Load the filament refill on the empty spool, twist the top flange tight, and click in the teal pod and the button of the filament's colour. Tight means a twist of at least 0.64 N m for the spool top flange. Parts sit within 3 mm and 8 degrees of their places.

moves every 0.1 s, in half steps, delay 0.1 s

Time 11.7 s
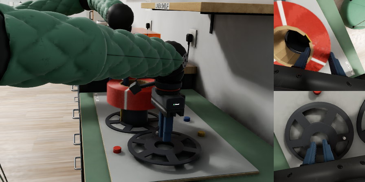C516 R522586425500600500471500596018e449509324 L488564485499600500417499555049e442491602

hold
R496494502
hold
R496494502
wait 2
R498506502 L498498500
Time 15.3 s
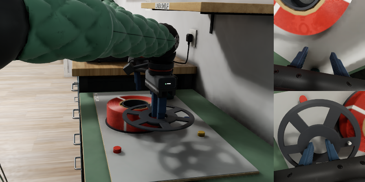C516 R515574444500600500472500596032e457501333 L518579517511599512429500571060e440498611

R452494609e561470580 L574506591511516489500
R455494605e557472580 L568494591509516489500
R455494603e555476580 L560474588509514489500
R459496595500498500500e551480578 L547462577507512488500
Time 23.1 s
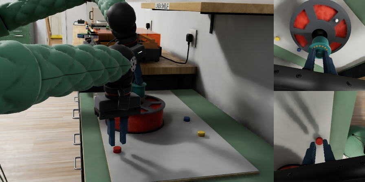C516 R490588422500600500410500456021e433518311 L502562476525595519441500581021e448482583

L496502498
hold
hold
R498502500500500500516 L496504500500498500500
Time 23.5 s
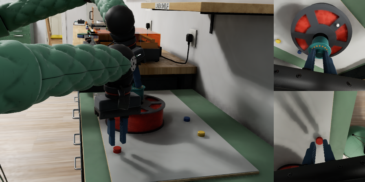C516 R490588422500600500410500457021e433518310 L502563476525595518441500581021e448482582

R498508502 L496512498500496500500
R498512502 L496518498
R498514502 L496520500
R498516502 L496524502
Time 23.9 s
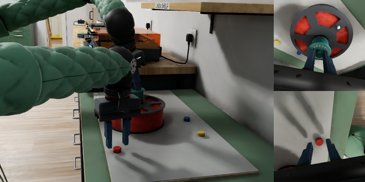C516 R490591422500600500410500457037e433519311 L502567475524595519439500580021e449484581

R498516502 L496532502
R498510500 L498538502
L498538502
L498532502
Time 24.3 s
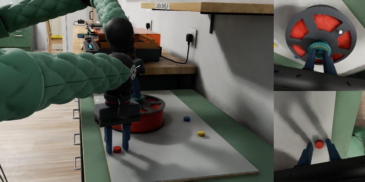C516 R490594422500600500410500456037e434519311 L502573475524595519439500580021e451488581

R498496502 L500526502
L500526504
L502534504500500500500
L502536504
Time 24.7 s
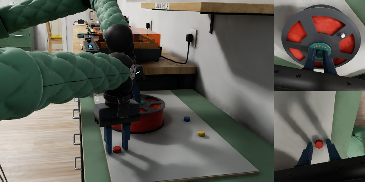C516 R490593422500600500410500456037e434519311 L502576475525595519439500579021e451489580

hold
hold
hold
hold
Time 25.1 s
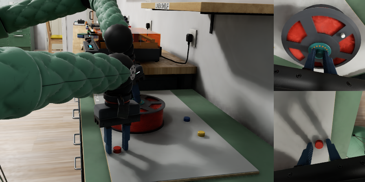C516 R490594422500600500410500456037e434519311 L502576475525595519439500579021e451490580

hold
hold
R500496502
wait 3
L498518502
L498504502
L496498502
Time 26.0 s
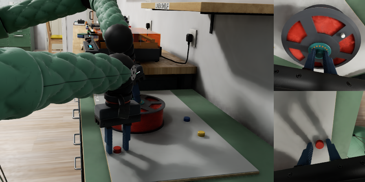C516 R490594422500600500410500456037e434519311 L502576475525595519439500579021e451490581

L496494502
L496492500
hold
hold
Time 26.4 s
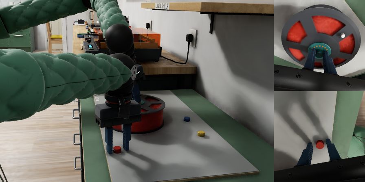C516 R490593422500600500410500456037e434519311 L502576475525595519439500579021e451489581

hold
R498498500500500500464 L498492502500500500515
hold
hold
hold
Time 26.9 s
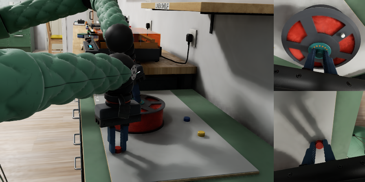C516 R490593422500600500410500456021e434519311 L502575475525595519439500579036e451489581

R498494502 L498496502
R498478502 L496484504
R498456506 L491468511e494486504
R494436526 L479468539
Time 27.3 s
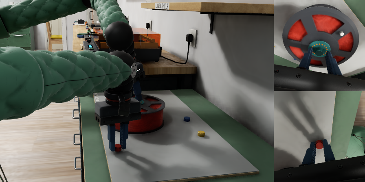C516 R490588423500600500410500457021e433519311 L501571477525595519439500579036e450487582

R491428549e540458533 L467480568
R491438578e561446550 L460496589
R487454595e576446567 L457500595
R487470605e581450574 L457504595
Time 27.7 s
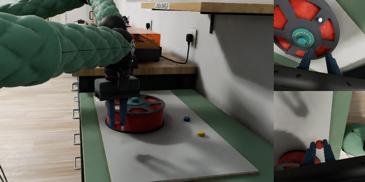C516 R488577439500600500410500456021e444509320 L493570495525595519439500579036e442485598

R485478607e582450584 L455504595500500500500
R485480607e580452590 L455506595
R485480607e576456593 L456504593
R485482599e566464589 L458506587
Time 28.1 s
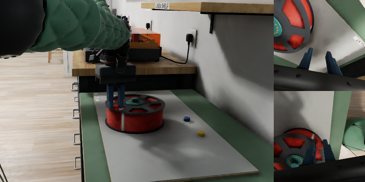C516 R486573461500600500410500457021e460498337 L485572514525595518439500580036e432484616

R488486587e557472582 L463504578
R490494563 L472502560
R493502538 L481500539
R497504516 L489500519
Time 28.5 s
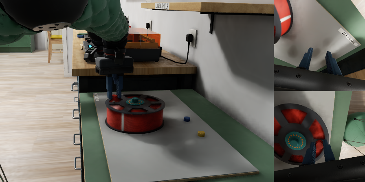C516 R484573472500600500410500457021e468493349 L480573525525595518439500579036e423486627

hold
hold
hold
hold
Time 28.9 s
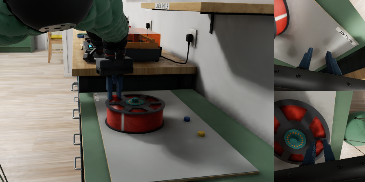C516 R485573473500600500410500456021e469493350 L480573525525595519439500579036e422486628

hold
R496502502
R496508500
R496512500
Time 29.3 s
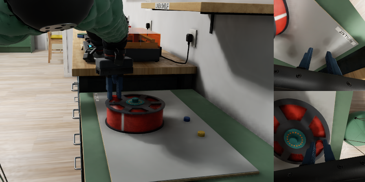C516 R484574473500600500410500456021e469494350 L480573525525595519439500579036e422486628

R498512502
R498514502
R498520502
R498526502
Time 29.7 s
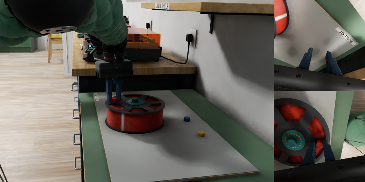C516 R484577473500600500410500456021e469495350 L480573525525595519439500579036e422486628

R498524502
hold
hold
R498520502
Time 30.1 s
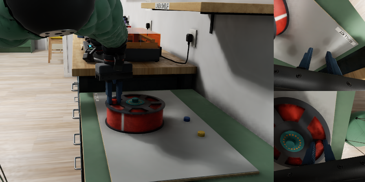C516 R484577473500600500410500457021e470496350 L480573525525595519439500579036e423486628

hold
R498516502
R498510502
R498502502
R498496502e504496506
R498494502
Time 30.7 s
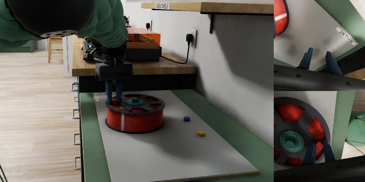C516 R484577473500600500410500457021e469495350 L480573525525595519439500579036e422486628

R498492502
hold
hold
R498492502500500500526
hold
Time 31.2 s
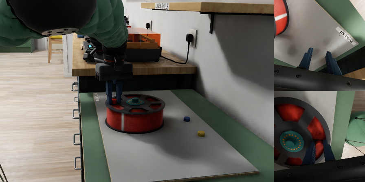C516 R484577473500600500410500457021e469495351 L480573525525595519439500579036e422486628

hold
R498498500
R498490496
R499474492
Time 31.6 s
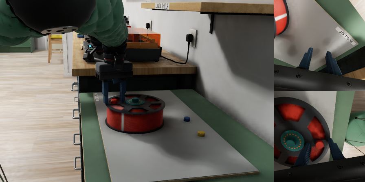C516 R484577473500600500410500457047e469494350 L480573525525595519439500579036e422486628

R496458474
R496448448
R497444426
R496446416e441512428 L498496500
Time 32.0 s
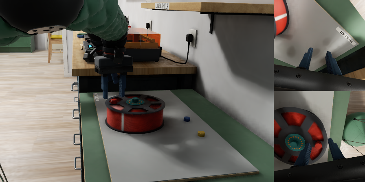C516 R484568465500600500410500457047e461495339 L480573525525595519439500579036e423486628

R496448416
R497450420
R496460436
R497472454
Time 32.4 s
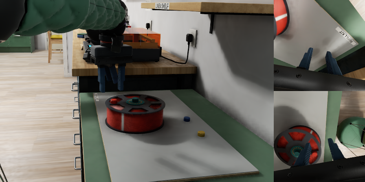C516 R484558448500600501410500457047e448499325 L480573525525595519439500579036e422486628

R498482474
hold
R498496500
hold
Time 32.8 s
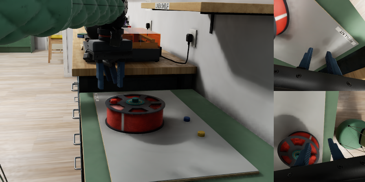C516 R484556443500600500410500457047e445500323 L480573525525595519439500579036e422486628

hold
hold
hold
R496496502
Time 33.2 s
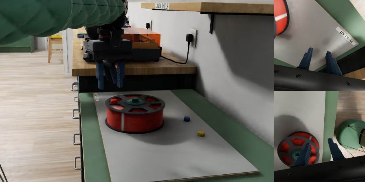C516 R484556443500600500410500457047e445500323 L480573525525595519439500579036e422486628

hold
hold
hold
hold
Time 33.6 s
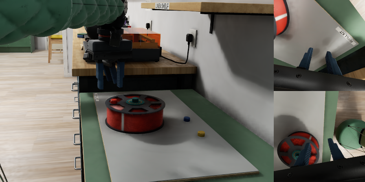C516 R484556443500600500410500457047e445500323 L480573525525595519439500579036e422486628

done
